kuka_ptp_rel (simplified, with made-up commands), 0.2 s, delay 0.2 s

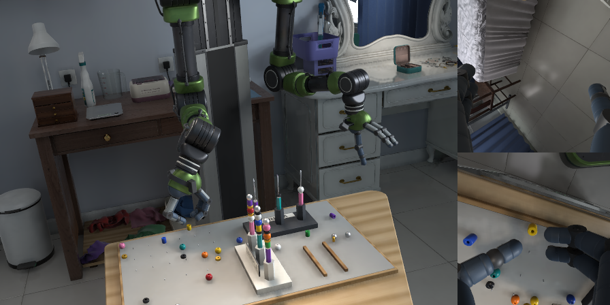R joints 27 -14 112 -35 -79 -118, 343 -423 39, 0 0 -100, -3 100 0, 23, tips 0 -21 129, 12 19 130, -12 19 131. L joints 0 -18 119 -2 -100 -3, 438 224 68, 66 0 -76, -75 6 -65, 126, tips 0 75 145, 12 -74 147, -12 -74 147. Torso joints 641. Base. Camera 1346 -957 670, -77 52 -37, 59 81 -9

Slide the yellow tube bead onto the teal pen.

R: PTP_REL {A1 0.03, A2 0.02, A3 -1.45, A4 -0.19, A5 1.19, A6 0.83}
